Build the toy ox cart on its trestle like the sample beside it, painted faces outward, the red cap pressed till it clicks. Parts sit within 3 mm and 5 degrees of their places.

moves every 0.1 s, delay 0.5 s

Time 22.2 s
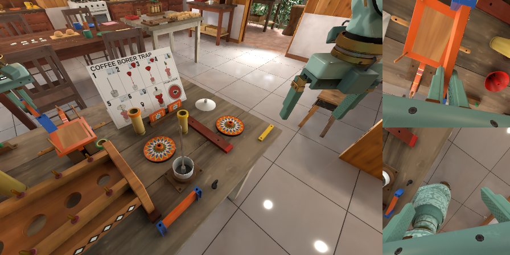C544 R568560320500600500600500500110e621509271 L369582355500600500434500425009e383541285 E500545

L502506499500500499500
L503513499501500498500
L502513499
L501509499
L501507499
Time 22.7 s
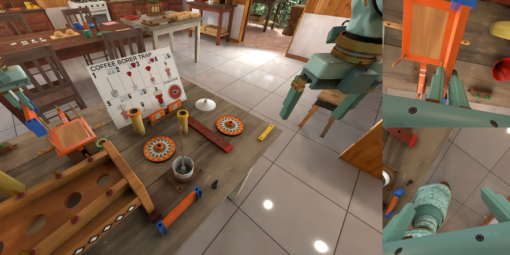C544 R568560320500600500600500500110e621509271 L367582355499600500427500432009e383542286 E500545

L500508499
L500514499
L500518500
L500520500e499505499
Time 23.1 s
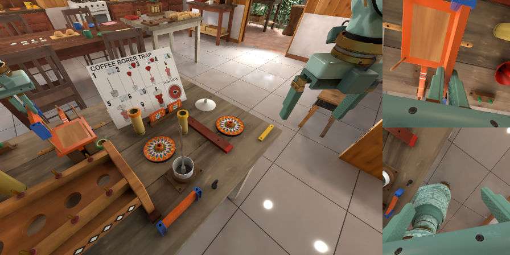C544 R568560320500600500600500500110e621509271 L368587355501600501427501432009e382544285 E500545

L500520499
L500520499
L500519500
L500515500
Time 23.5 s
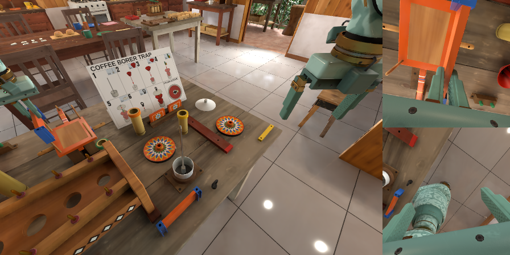C544 R568560320500600500600500500110e621509271 L368592355501600501427502431009e382546284 E500545

L501510499
L500505499
L500501499
hold
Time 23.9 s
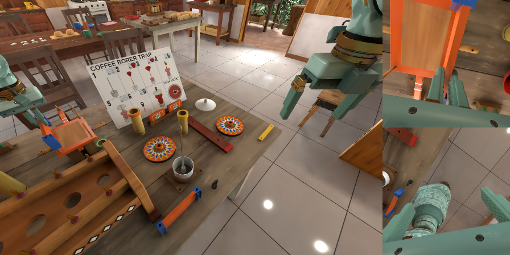C544 R568560320500600500600500500110e621509271 L368601355501600501427501431009e382549283 E500545

hold
L500501500500500500513
hold
hold
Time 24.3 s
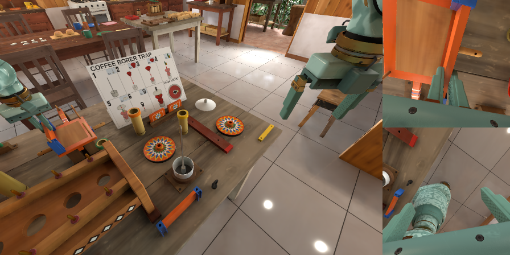C544 R568560320500600501600500500110e621509271 L368606355501600501427502431009e382552284 E500545

hold
L500496499
L500483499
L499469499
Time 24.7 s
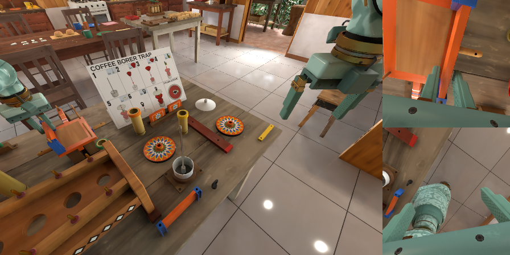C544 R568560320500600500600500500110e621509271 L368606355501600501427501432022e382552284 E500545

L499460499500499500500
L501455499500498500500
L503451499500496500500
L508451498500494500500
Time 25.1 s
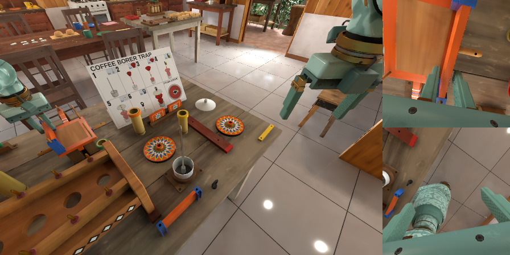C544 R568560320500600500600500500110e621509271 L368605355501600501427501431022e382551284 E500545

L522462493500491500500
L537477487500487500500
L546490484500486500500
L549498483499486500500
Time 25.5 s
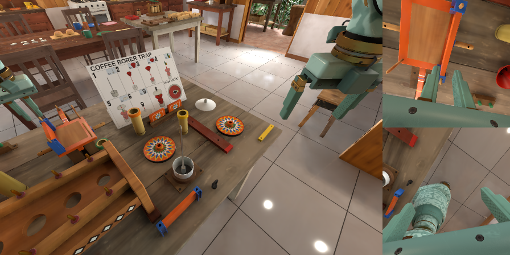C544 R568560320500600500600500500110e621509271 L368587355501600501429502430022e382545284 E500545

L551501482499486499500e494492491
L551501482499486499500
L551500482500486499500
L551501483500486499500
